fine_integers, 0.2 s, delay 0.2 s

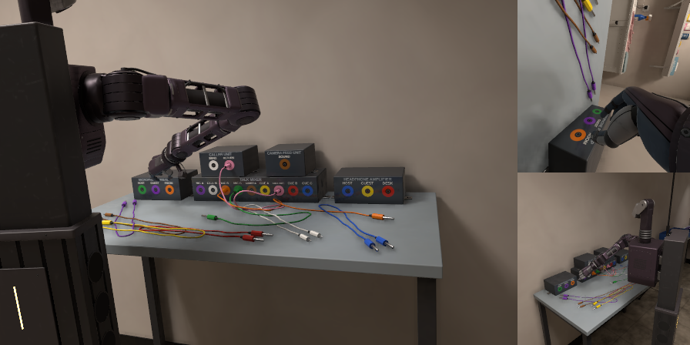R 522 -63 95, 77 10 -63, -13 99 0, 15, tips 12 20 105, 13 59 106, 5 37 62, -8 34 55, -18 32 50. Base. Camera -843 -547 363, 97 12 -19, 10 -99 -8
52237,-6300,9453,-1469,22481,652,1518,1202,1988,10457,1252,5857,10558,512,3675,6240,-827,3406,5543,-1805,3239,4975,0,0,0

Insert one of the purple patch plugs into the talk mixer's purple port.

54383,3082,6922,-3397,22258,1628,1504,1218,1983,10455,1239,5878,10556,475,3684,6202,-827,3401,5521,-1797,3300,4950,3,3,0
